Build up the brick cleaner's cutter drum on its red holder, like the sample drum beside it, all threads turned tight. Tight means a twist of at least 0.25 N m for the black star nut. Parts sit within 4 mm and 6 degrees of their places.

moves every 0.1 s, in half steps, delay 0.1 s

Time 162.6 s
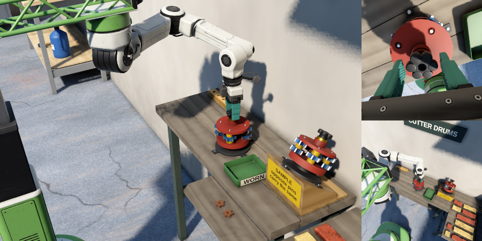C532 R532713602500600500531500405060e479638663

R500500500500396500500
R500500500500396500500
R498500500500396502500
R500500498500396502500e502508498
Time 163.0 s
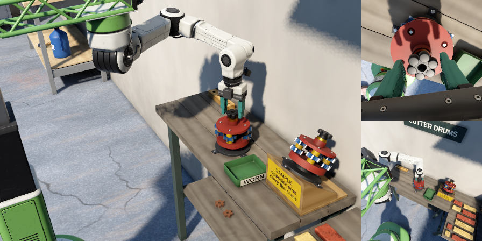C532 R532713602500600500589500454060e479640663

R500498500502396500500
R500500500502398500500e500504500
R500502500500398500500
R500498500500396500500e498508500
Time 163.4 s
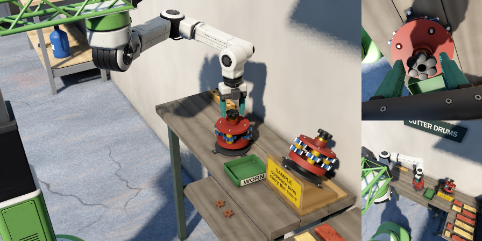C532 R533714602500600500596500529060e479642663

R498498500500396500500
R500500498500396500500e500506500
R500500498500396500500
R500498500500396500500
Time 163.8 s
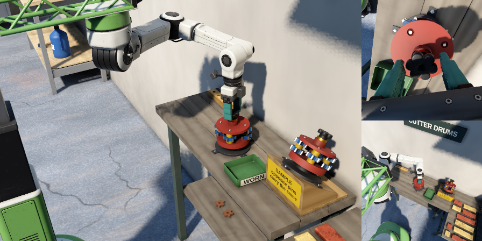C532 R533714602500600500548500588060e478644663

R500498500500396500500
R500500500500396500500e500510498
R500500500500396500500
R498500500500396500500
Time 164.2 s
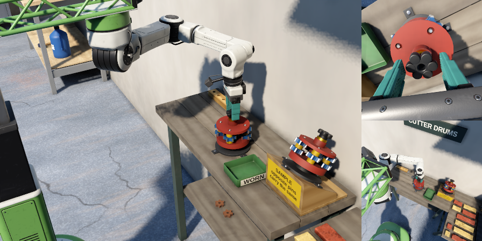C532 R533713602500600500472500596060e478647663

R498500498500396500500e500510498
R500498498500398500500
R500498500500398500500
R500500502500398500474
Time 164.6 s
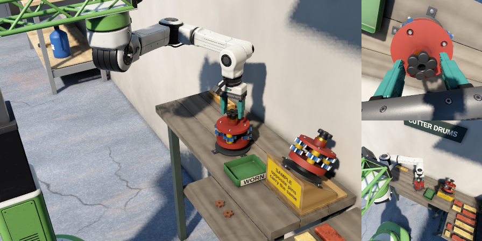C532 R532713602500600500413500550060e477649663

R500500500500412500500e498514498
R500500500500432500500
R500500500500462500500
hold
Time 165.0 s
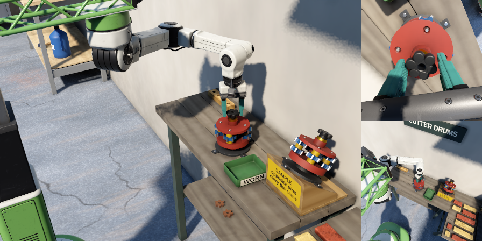C532 R532713602500600500400500493048e477653663

hold
hold
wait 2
R500498500500544500500
R500498500500586500500e506480500
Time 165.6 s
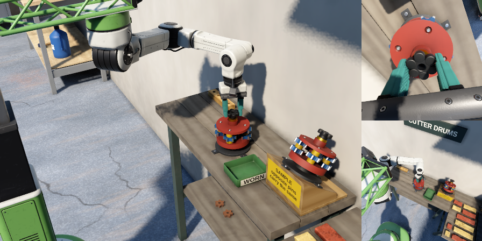C532 R533713602500600500400500491045e477653663

R498498500500602500500
R498498500500604500500e504476502
R498498500500604500500
R498498500500604500500
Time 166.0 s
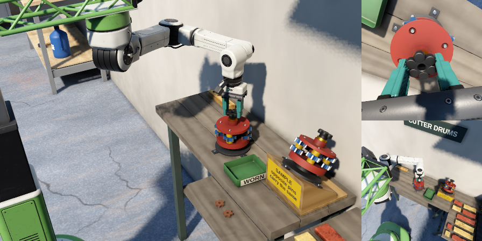C532 R533713602500600500418500557045e477649663

R498498500500604500500e504482500
R498498500500604500500
R498498500500604500500
R498498500500604500500e502486500
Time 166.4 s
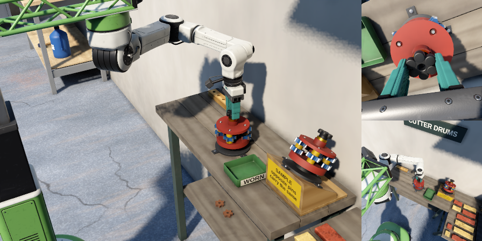C532 R533713602500600500482500598045e478646663

R498498500500604500500
R498498500500604500500
R498498500500604500500e502488500
R498500500500604500500
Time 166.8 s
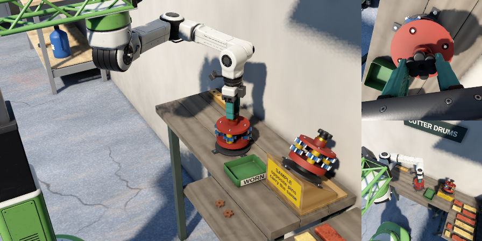C532 R533714602500600500564500577045e479643663

R498500500500604500500e502486500
R498500500500604500500
R498500500500604500500
R498500500500604500500e502486500
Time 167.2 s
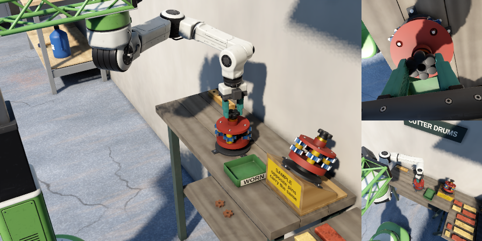C532 R533714602500600500598500520045e479641663

R498498500500604500500
R498498500500604500500
R500498500500604500500e500494500
R500498500500604500500
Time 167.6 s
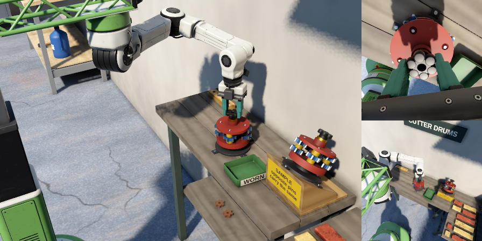C532 R533714602500600500584500445045e479640663

R500498500500604500500e502488500
R500498500500604500500
R500498500500604500500e502494498
R500498500500600502515
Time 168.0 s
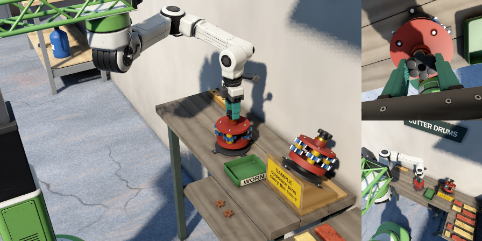C532 R532714602500600500521500402045e480638663

R500498500500586500500
R500498500500568500500e502492500
R500498500500540502500
hold
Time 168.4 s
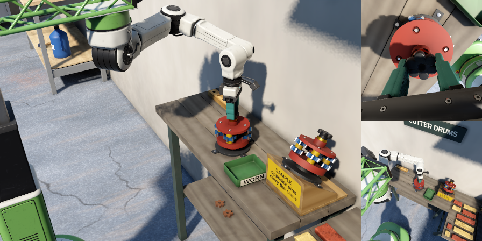C532 R533714602500600500459500409045e480637663

hold
hold
hold
R498500500
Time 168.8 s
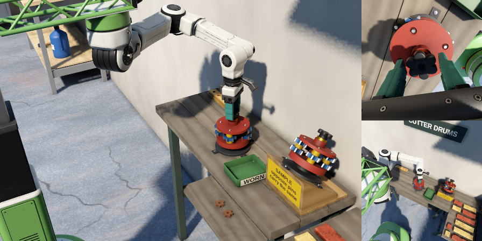C532 R533714602500600500453500412060e480636663

hold
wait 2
R500500500500458498500
R500500500500414498500e496506502
R500500500500398500500
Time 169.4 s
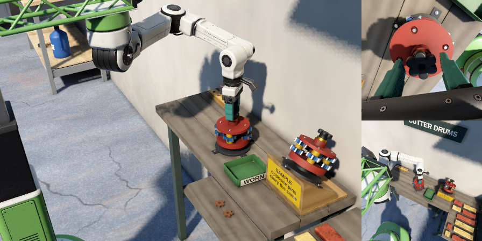C532 R532714602500600500464500407060e480637663

R500498500500398500500e500502500
R500498500500398500500
R500498500500396500500
R500500500500396500500e498506500
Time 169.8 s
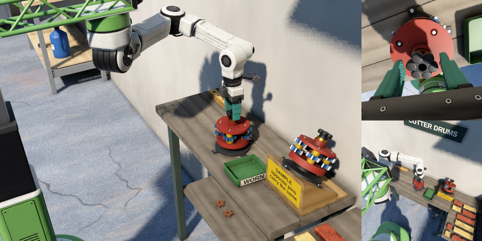C532 R532714602500600500539500408060e479638663

R500502500500398500500
R500500498500398500500
R498500498500396500500e500506500
R498498500502396500500
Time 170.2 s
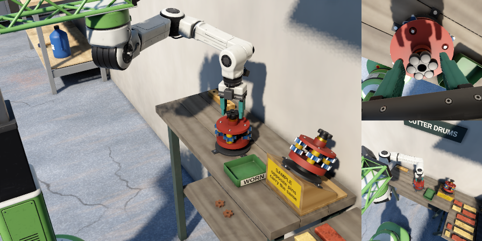C532 R533714602500600500592500461060e479641663

R500498500500398500500
R502498500500398500500e500508500
R500500500500398500500
R500500500500398500500
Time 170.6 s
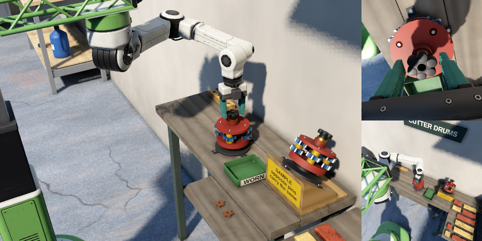C532 R533714602500600500593500536060e479642663

R500500500500396500500e498510500
R500500500500396500500
R500500498500398500500e498512500
R498500500500398500500
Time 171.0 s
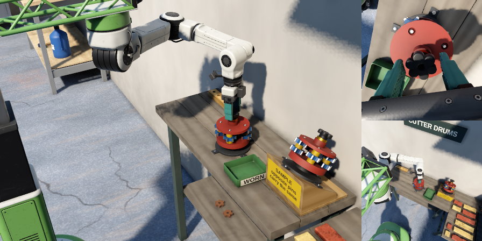C532 R533714602500600500541500591060e478644663

R500498500500398500500e498510500
R500500498500398500500
R500500498500396500500e498512500
R500498500500396500500
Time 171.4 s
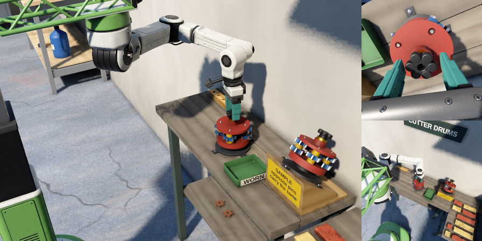C532 R533714602500600500467500594060e478647663

R500498500500398500500e496514500
R500500500500398500500
R498500500500400500474e496514500
R500500500500414500500
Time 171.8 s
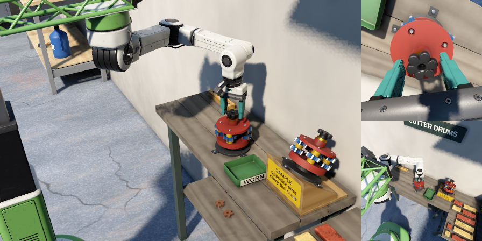C532 R533714602500600500407500536060e477651663

R500498500500434500500
R500498500500462500500
hold
R500500500500498500500
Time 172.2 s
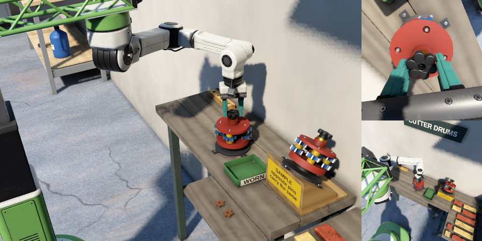C532 R533714602500600500400500496046e477653663

hold
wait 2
R500500500500542500500e500490502
R500500500500586500500
R500500500500602500500e504478502
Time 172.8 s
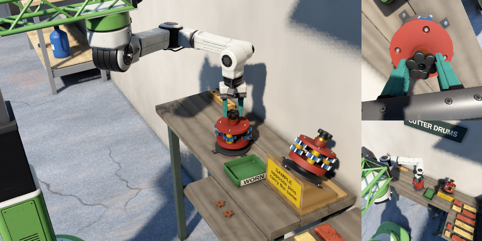C532 R533714602500600500401500517046e477652663

R500500500500602500500
R498500500500602500500
R498500500500604500500e502482502
R498500500500604500500
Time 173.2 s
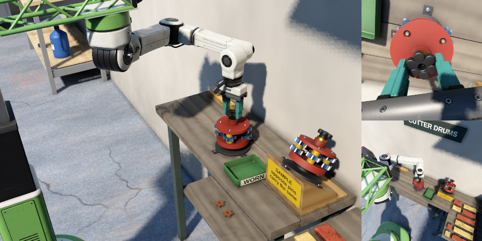C532 R533714602500600500433500574046e478649663

R498500500500604500500
R498500500500602500500e502486500
R498500500500602500500
R498500500500604500500e502486500
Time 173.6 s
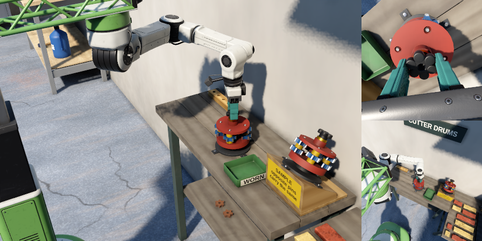C532 R533714602500600500504500600046e478646663

R498500500500604502500
R498500500500602502500e504484500
R498500500500602500500
R498500500500604500500
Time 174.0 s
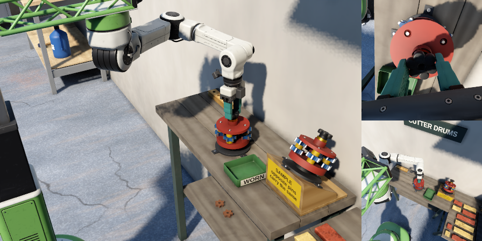C532 R533714602500600500572500569046e479643663

R498500500500604500500e500490500
R498500500500602500500
R498500500500602500500
R500500502500604500500e502488500
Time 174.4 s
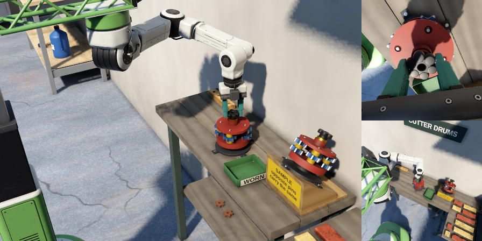C532 R533714602500600500600500499046e479641663

R500500502500604500500
R500500502500602500500
R500500500502602500500e504492498
R500500500500602500500
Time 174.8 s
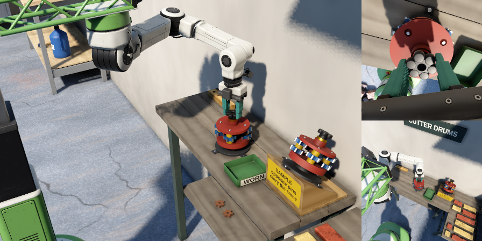C532 R533714602500600500571500430046e479639663

R500500500500604500500e504490498
R500500502500604500500
R500500500500600500514e502490500
R500500500500586500500
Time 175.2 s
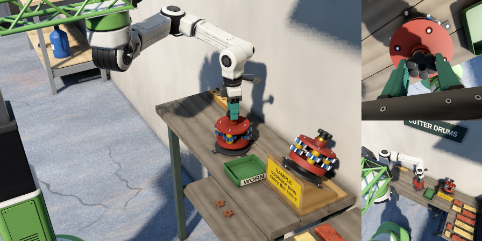C532 R532714602500600500502500400046e480638663

R500500500500568500500
R500500500500538500500
hold
R500500500500502500500
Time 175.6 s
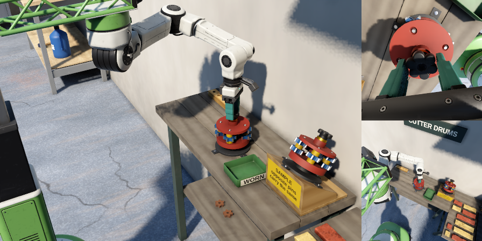C532 R533714602500600500454500411053e480637663

hold
hold
hold
R500498500500456500500
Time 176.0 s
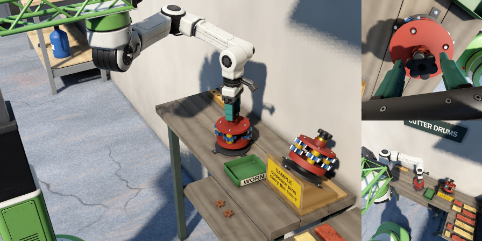C532 R533714602500600500453500412060e480637663

R500498500500412500500e500498500
R500500500500396500500
R498500500502396500500
R498500500502396500500e500508500
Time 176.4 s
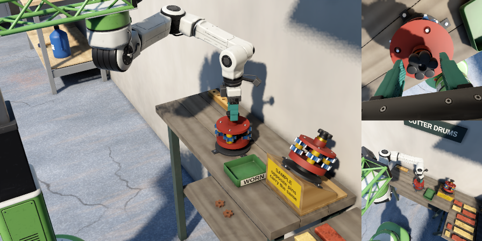C532 R533714602500600500512500401060e480637663

R500498498500396500500
R500498498500396500500e500504500
R500500500500396500500
R500500500500396500500
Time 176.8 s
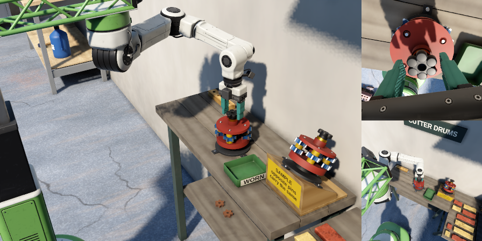C532 R532714602500600500584500446060e479639663

R500500500500394500500e498510500
R500498500502394500500
R500500500502396500500e500508500
R500500500500396500500
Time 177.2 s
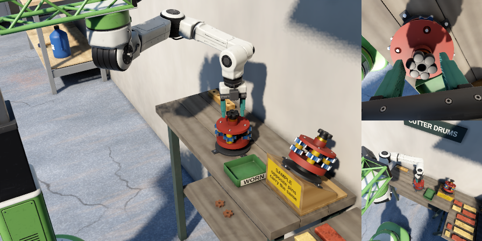C532 R533714602500600500599500512060e479641663

R498498500500396500500e496508502
R498498500500396500500
R500500500500396500500e498510500
R500500500500396500500
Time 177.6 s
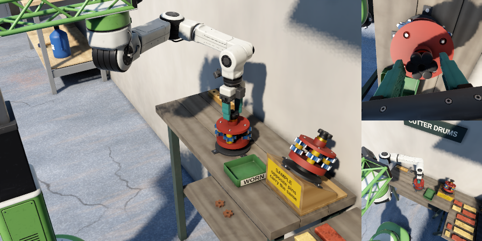C532 R532714602500600500562500578060e478644663

R500500498500396500500e498510500
R500500498500396500500
R500498500502396500500e498512500
R500500500500396500500
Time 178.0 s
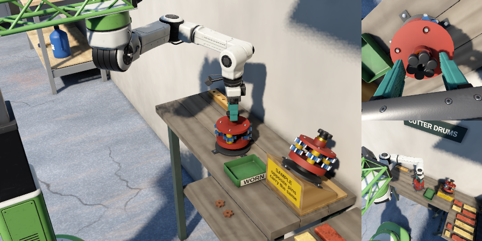C532 R532714602500600500489500599060e478646663

R500500498500396500500e498512500
R500500500500394500500
R500498500500396500500e496514500
R500498500500396500500
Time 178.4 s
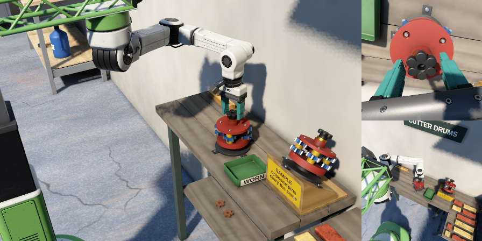C532 R533714602500600500422500563060e478649663

R500500500500398500474e498514498
R500500500500412500500
R498500500500432500500
R498500500500462500500
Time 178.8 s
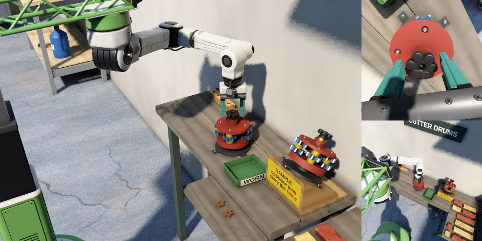C532 R533714602500600500400500498060e477653663

hold
hold
hold
hold
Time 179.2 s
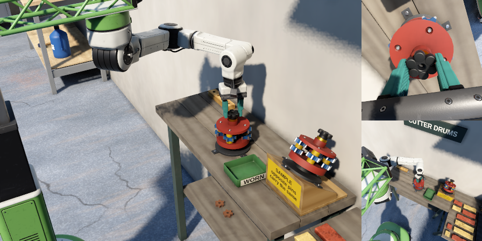C532 R533714602500600500401500488045e476654663

hold
R500498500500546500500e502488502
R500498500500592500500
R500498500500608500500e504478502
R498498500500610500500
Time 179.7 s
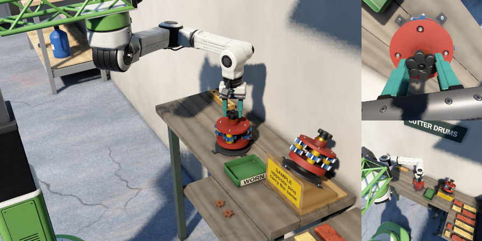C532 R533714602500600500405500530045e477652663

R498498500500610500500e504476502
R498498500500610500500
R498498500500610500500
R498498500500610500500e502486500
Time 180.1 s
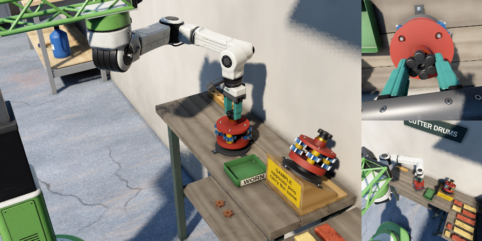C532 R533714602500600500467500594045e478648663

R498498500500610500500
R498498500500610500500e504480500
R498498500500610500500
R498498500500610500500
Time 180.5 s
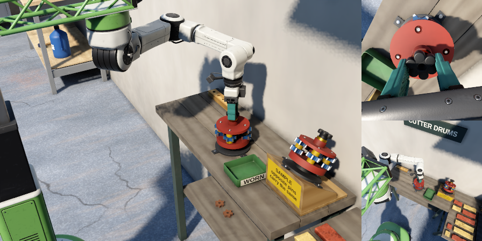C532 R533714602500600500537500593045e478645663

R498498500500610500500e502486500
R498498502500610500500
R498498502500610500500e502484500
R498498502500610500500
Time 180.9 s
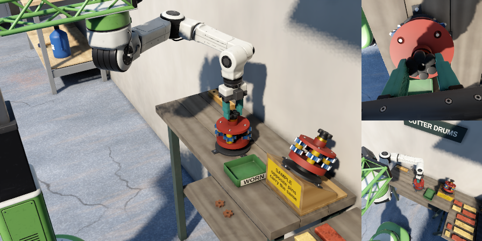C532 R533714602500600500593500536045e479642663

R498498502500610500500e500490500
R498498502500610500500
R500498502500610500500e500490500
R500498502500604500500
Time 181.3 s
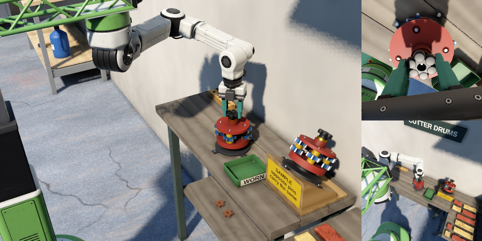C532 R532714602500600500585500447045e479640663

R500498502500578500500
R500498502500550500500e504492502
R500498502500536500500
R500498502500532500500
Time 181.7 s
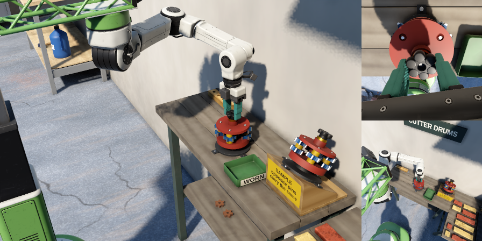C532 R532714602500600500556500417045e479639663

R500498502500532500500
R500498502500530500500
R500498502500520500500
hold
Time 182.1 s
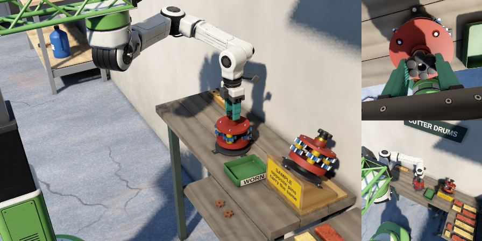C532 R532714602500600500538500407045e479638663

hold
R500498500500506500521
R500494500
R500474500
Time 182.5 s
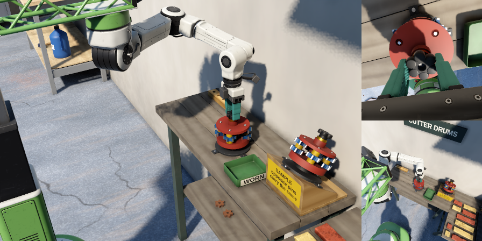C532 R532714602500600500536500407045e480638663

R500448502
R502424502e500450498
R510418501e502448496
R518416505e502450494
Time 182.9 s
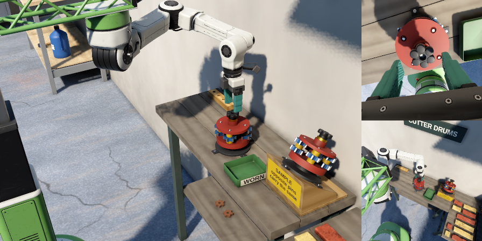C532 R533700602500600500535500406066e479630663

R527422508
R529436508
R525456506
R514478505
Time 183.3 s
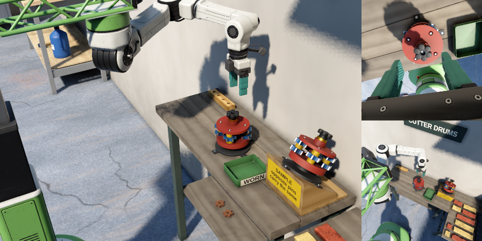C532 R539687604500600500534500406066e480624662

hold
hold
hold
hold
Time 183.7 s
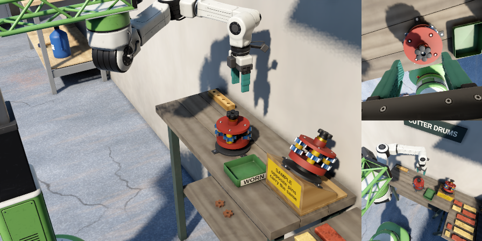C532 R540686604500600500534500406066e480623661

hold
hold
hold
hold
